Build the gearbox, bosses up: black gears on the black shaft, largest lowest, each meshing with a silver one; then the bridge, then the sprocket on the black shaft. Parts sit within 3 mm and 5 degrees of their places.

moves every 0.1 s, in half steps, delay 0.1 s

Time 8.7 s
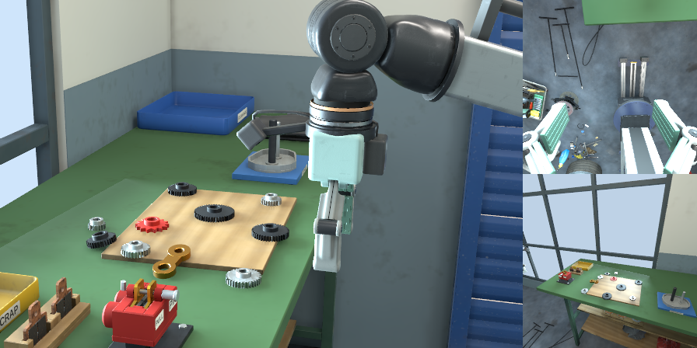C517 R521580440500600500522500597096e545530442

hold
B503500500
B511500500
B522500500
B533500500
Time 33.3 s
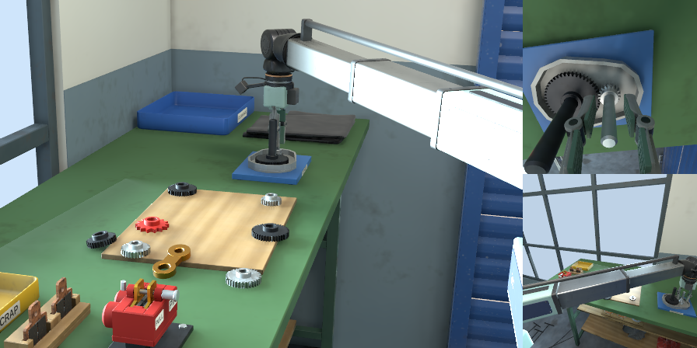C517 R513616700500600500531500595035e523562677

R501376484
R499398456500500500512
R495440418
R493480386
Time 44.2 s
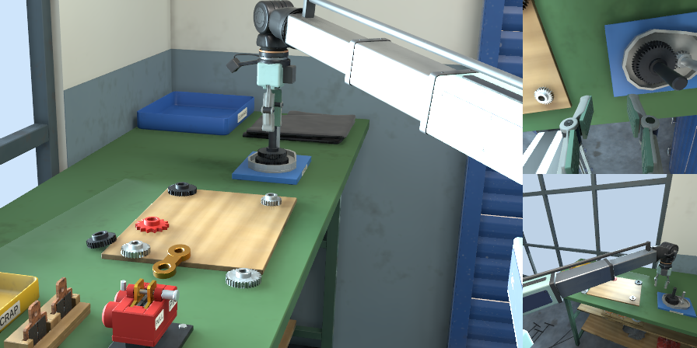C517 R509600663500600500531500595042e520546642

R496552380
R497550381
R496548387
R496542400
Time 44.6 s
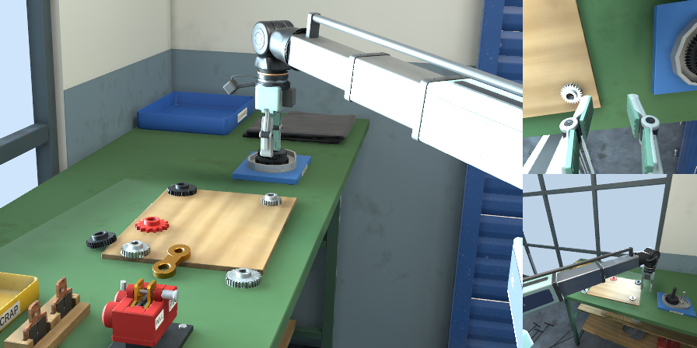C517 R508608643500600501531499595042e521554622

R497534421
R498522448
hold
R500504490
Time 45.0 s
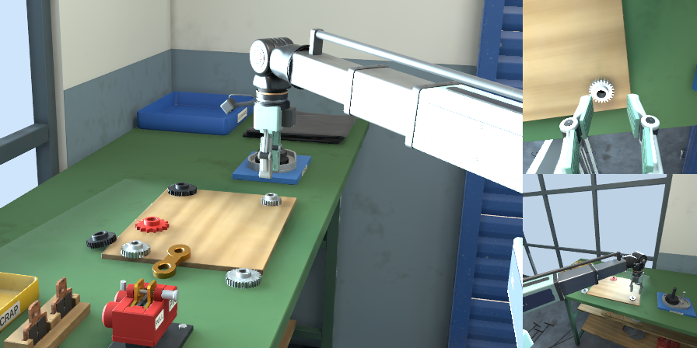C517 R507614629500600501531499595042e522559608

hold
hold
R502512496
R505526494
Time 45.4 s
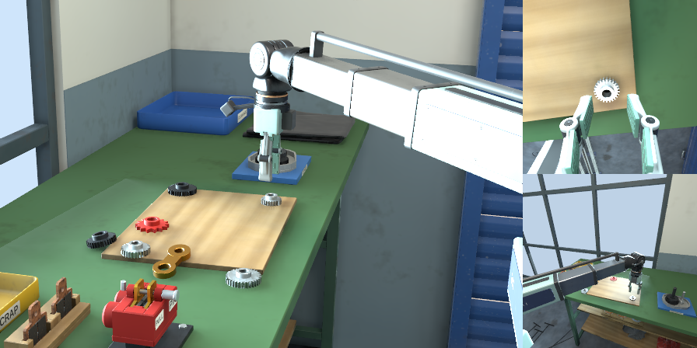C517 R507615627500600500531500595042e522560607

R507542490
R507550490
R504548492
R502538496
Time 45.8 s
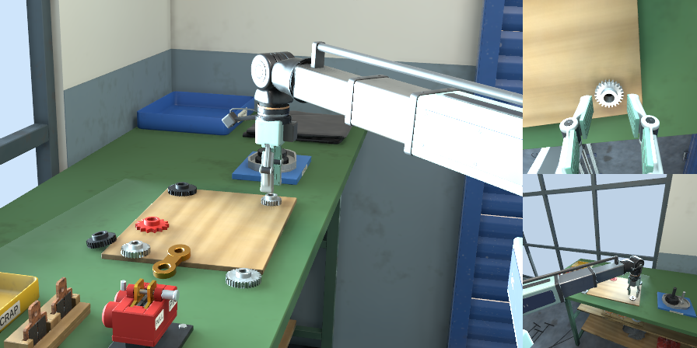C517 R508622626500600500531500595042e523565605

R500524500
hold
hold
R500500500
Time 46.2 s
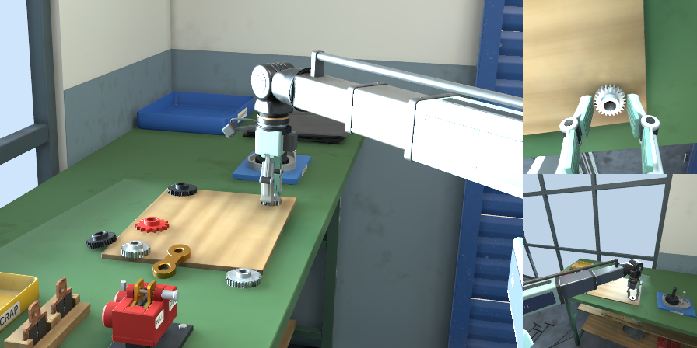C517 R508626626500600500531500595042e523569605

hold
hold
R500500500500500500472
hold
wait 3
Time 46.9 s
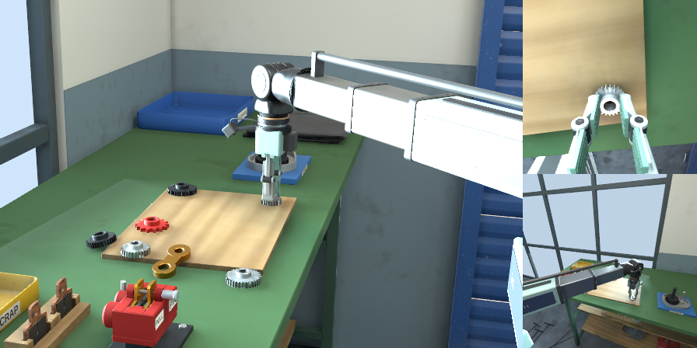C517 R508625626500600500531500595024e523569605

hold
R500488500
R500468500
R500438510500502500500
R502412529
R504402555500504500500
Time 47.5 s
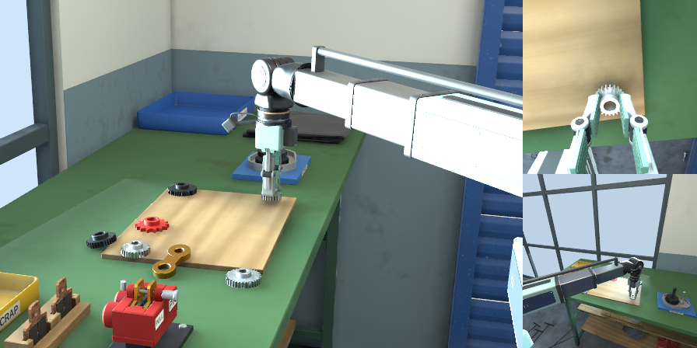C517 R508621626500600500531500595024e523565605

R505404582500504500500
R507418604500506500500
R506432619500506500500
R508444628500506500500
